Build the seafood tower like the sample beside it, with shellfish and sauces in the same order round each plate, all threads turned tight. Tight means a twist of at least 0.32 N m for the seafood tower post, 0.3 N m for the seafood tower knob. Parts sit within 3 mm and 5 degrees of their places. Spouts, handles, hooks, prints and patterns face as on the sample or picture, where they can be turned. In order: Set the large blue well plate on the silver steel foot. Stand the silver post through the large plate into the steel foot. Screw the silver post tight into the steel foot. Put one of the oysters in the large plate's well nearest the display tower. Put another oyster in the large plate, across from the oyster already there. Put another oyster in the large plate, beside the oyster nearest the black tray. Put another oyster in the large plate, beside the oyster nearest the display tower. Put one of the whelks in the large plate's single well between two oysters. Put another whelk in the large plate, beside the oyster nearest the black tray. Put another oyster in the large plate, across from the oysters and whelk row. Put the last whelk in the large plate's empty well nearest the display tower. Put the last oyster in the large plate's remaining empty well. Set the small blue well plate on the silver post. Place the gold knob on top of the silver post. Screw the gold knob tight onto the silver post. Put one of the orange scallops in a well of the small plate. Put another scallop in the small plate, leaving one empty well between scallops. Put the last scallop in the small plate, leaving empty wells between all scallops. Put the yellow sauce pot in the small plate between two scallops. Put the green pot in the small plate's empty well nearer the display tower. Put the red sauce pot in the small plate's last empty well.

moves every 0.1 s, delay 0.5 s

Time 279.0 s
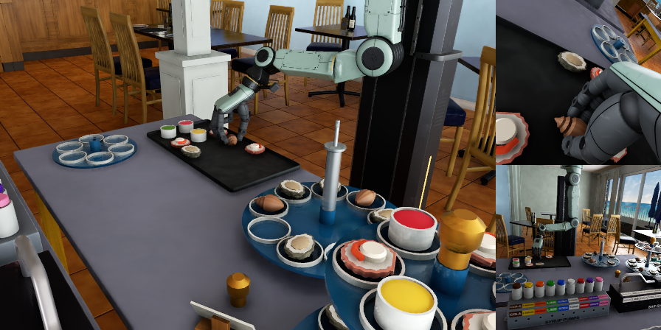C525 R488623561500600500404500472027t520530649i531575650m508578650r487549573e585552526

R485480453499501500500i499495499r500502499
R484481452499501500500
R484482453499501500500
R485482453499501501500
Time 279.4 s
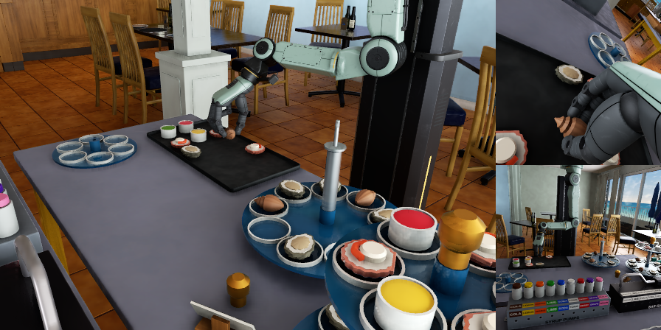C525 R487616557500600500404500472027t520530649i531575650m508578650r487550570e588551525

R485482452499501501500
R485482452499501500500
R484482452499502500500
R485482452
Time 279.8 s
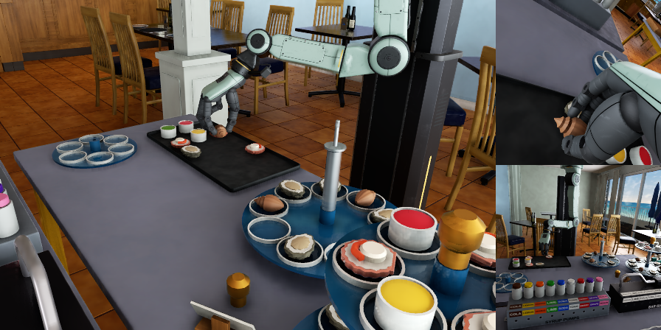C525 R480606535500600501403501474027t520530649i531575650m509578650r487552568e591551528

R487483452499501500500
R490483451499501500500
R494484450499501500500
R497485450499501500500
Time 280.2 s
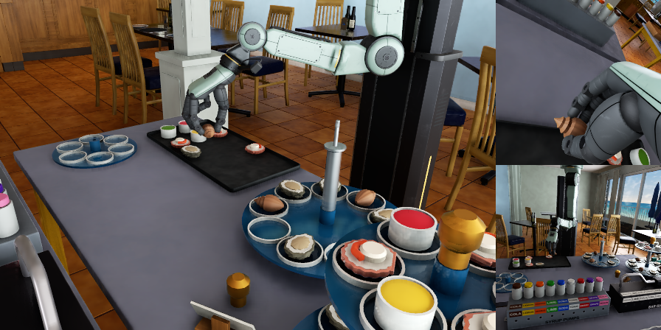C525 R473597514500600501403500476027t520530649i531575650m509578650r487552568e586552532

R503487449499501500500
R508488449500501500500t502512498
R514491451500502500500
R520493452
